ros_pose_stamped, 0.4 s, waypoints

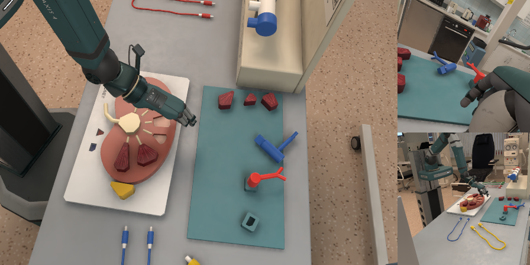R 599 103 933, 24 24 -94, 97 -13 22, 30, tips 15 16 124, 15 78 125, 6 43 74. Camera 779 -253 1664, -15 42 -90, 90 44 5
pose: {position: {x: 0.5989, y: 0.1034, z: 0.9328}, orientation: {x: -0.731, y: -0.660, z: -0.173, w: 0.006}}
gripper: {position: 0.0299}
thumb: {thumb_x: 0.0149, thumb_y: 0.0157, thumb_z: 0.1244}
index: {index_x: 0.0152, index_y: 0.0780, index_z: 0.1250}
middle: {middle_x: 0.0061, middle_y: 0.0432, middle_z: 0.0738}

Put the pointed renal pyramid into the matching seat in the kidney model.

pose: {position: {x: 0.6242, y: 0.1897, z: 0.9322}, orientation: {x: -0.767, y: -0.510, z: -0.355, w: 0.160}}
gripper: {position: 0.0303}
thumb: {thumb_x: 0.0149, thumb_y: 0.0149, thumb_z: 0.1244}
index: {index_x: 0.0152, index_y: 0.0784, index_z: 0.1249}
middle: {middle_x: 0.0061, middle_y: 0.0440, middle_z: 0.0733}
